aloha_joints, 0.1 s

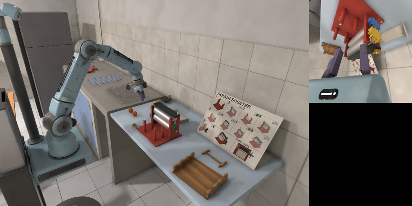R joints -15 27 -10 97 -33 60 43, 591 12 219, 14 -30 -94, 68 72 -13, 42. Torso joints 516. Base. Camera -29 -1004 752, 51 74 -44, 82 -57 1
[-0.268, 0.480, -0.182, 1.693, -0.584, 1.039, 0.755, 0.58, 0.516, 0.000, 0.000, 0.000]

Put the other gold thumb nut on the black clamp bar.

[-0.303, 0.438, -0.148, 1.782, -0.732, 1.014, 0.510, 0.58, 0.516, 0.000, 0.000, 0.000]
